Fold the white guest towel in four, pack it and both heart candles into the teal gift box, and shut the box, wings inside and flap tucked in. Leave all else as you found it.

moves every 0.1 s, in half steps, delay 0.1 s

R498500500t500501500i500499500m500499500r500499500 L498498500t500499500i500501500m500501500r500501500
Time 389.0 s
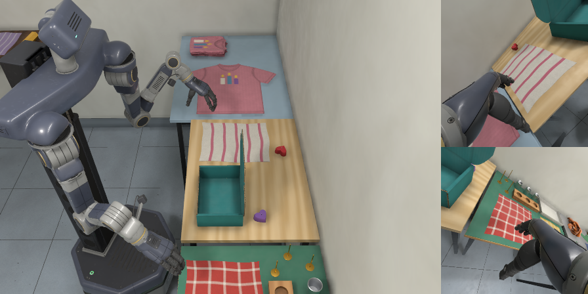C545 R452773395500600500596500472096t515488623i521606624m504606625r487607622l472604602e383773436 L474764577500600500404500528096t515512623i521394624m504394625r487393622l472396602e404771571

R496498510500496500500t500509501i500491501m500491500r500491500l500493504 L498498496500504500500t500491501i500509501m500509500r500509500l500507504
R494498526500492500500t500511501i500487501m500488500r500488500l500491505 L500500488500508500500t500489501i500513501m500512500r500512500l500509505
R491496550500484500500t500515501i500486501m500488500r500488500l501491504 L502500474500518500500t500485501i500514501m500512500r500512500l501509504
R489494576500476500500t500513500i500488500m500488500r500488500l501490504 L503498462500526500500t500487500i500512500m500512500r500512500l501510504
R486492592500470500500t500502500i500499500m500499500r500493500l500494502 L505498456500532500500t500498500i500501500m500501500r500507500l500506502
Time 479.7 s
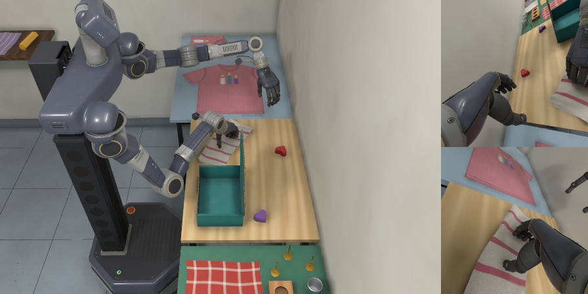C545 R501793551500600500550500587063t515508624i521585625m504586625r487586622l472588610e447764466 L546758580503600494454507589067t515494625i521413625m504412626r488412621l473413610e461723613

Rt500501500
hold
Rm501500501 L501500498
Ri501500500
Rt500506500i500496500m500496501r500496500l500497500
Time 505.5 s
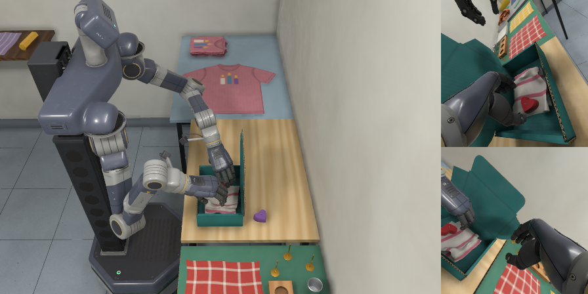C545 R490744433525597505595475519032t515523624i521571625m504570625r488571621l472573609e417768428 L496773483515599497468508595067t515494625i521413625m504412625r487412622l473410609e467744583

L493446569492478506500
L492454587491474508500
L489458597489472507500
L488462599489472507500
L490466600492470506500e440512557
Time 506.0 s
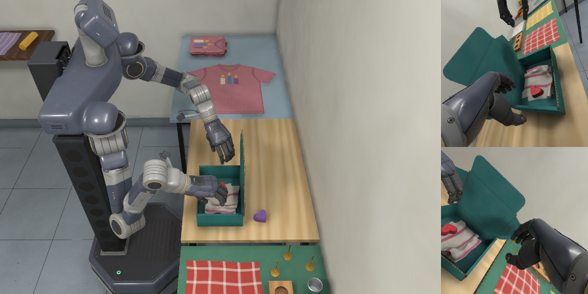C545 R490744433525597505595475519032t515523624i521571625m504570625r488571621l472573609e417768428 L494759504511599491448513584067t515494625i521413625m504412625r487412622l473410609e454748599

L492470600494470505500e439510554
L493476603496470501500e431512546
L493480603498470499500e425514539
L493482603499470497500e423512532
L495482603499470497500e421512526
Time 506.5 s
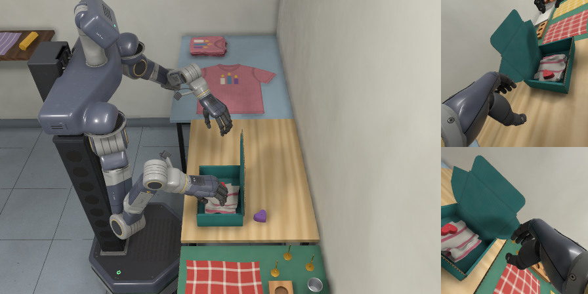C545 R490744433525597505595475519032t515523624i521571625m504570625r488571621l472573609e418768428 L492752528512599489428517567067t515494625i521413625m504412625r487412622l473410609e439751609

L495482603499470497500e423510518
L495482603499470497500e427508513
L493482603499468497500e431506508
L494482599499470497500e438504504
L494484594499472497500e448502500
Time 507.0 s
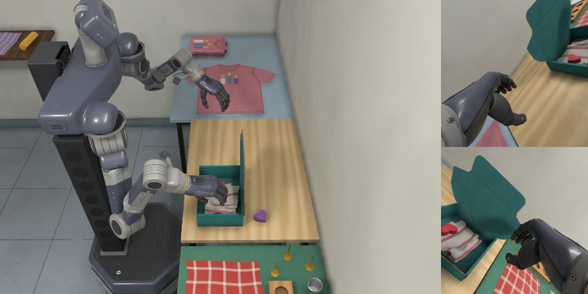C545 R490744433525597505595475519032t515523624i521571625m504570625r488571621l472573609e417768428 L491747560519598491411521540067t515494625i521413625m504412625r487412622l473410609e414754614

L496486580499476497500e460502500
L497490556501482498500
L497494530
L498496512500496500500
L499498504500498500500
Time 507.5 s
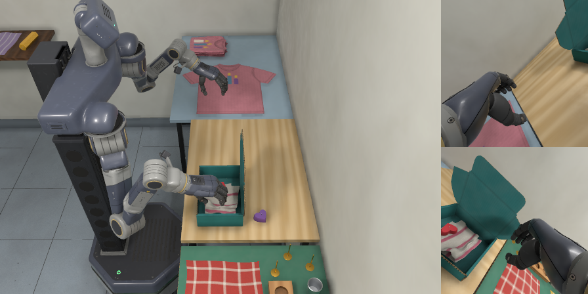C545 R490744433525597505595475519032t515523624i521571625m504570625r488571621l472573609e418768428 L490744576522597494406523525067t515494625i521413625m504412625r487412622l473410609e407755613

L498500499
hold
B498497500
B493488500
B486475499
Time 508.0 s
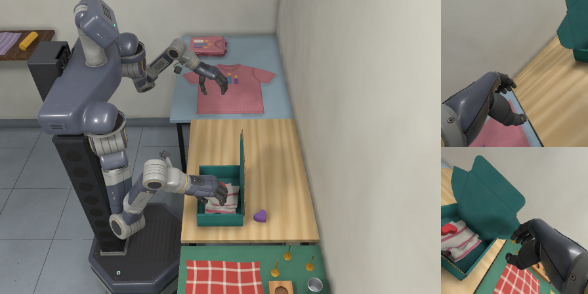C545 R489744432524597505595475519032t515523624i521571625m504570625r488571621l472573609e417768428 L490745575522597494406522525067t515494625i521413625m504412625r487412622l473410609e407755613

B480463499
B475455499
B472450498
B472450498
B474454499
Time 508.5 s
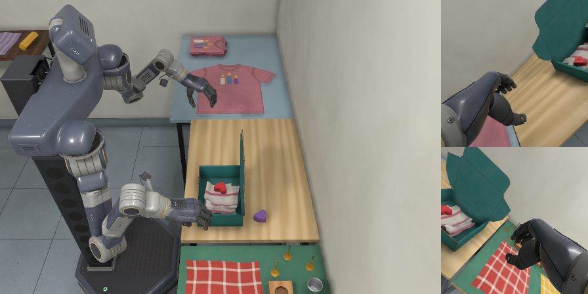C545 R476744408525597505595475519032t515523624i521571625m504570625r488571621l472573609e405768407 L477744551522597494406523525067t515494625i521413625m504412625r487412622l473410609e396755593

B478462499
B484472499
B491484500
hold
hold
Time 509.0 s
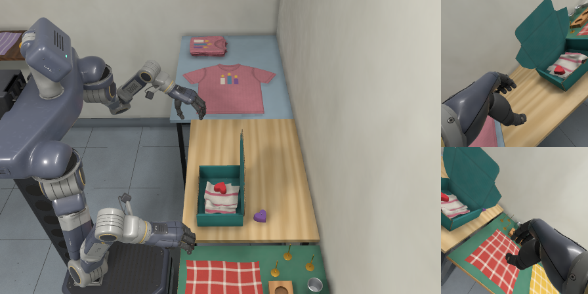C545 R466744392525597505595474519032t515523624i521571625m504570625r488571621l472573609e395768388 L468744535522597495406523526067t515494625i521413625m504412625r487412622l473410609e386755574

hold
hold
hold
hold
hold
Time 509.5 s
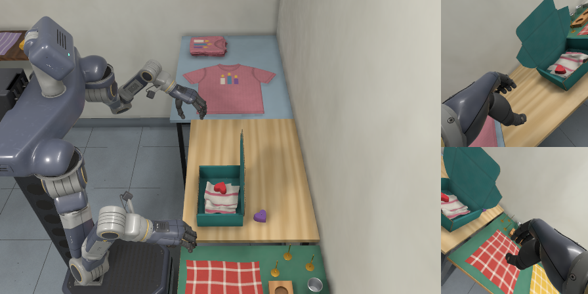C545 R467744393525597505595475519032t515523624i521571625m504570625r488571621l472573609e395768389 L469744536522597494406523526067t515494625i521413625m504412625r487412622l473410609e386755574

hold
R514502502498494499500t500496500i500504500m500504500r500504500l500504500
R530506503498488499500t500487500i500512500m500513500r500512500l500513500
R553512504496480499500t500483500i500516500m500516500r500516500l501514500
R574516506493472496500l501510500
